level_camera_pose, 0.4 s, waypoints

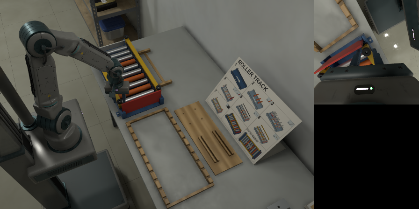R -191 1060 844, 0 100 0, -100 0 1, 35. Base. Camera 1967, 0 79 61, 100 0 0
R452765461500600500400500501035 B500500500

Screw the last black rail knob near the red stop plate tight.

R452765461500600500421500439040
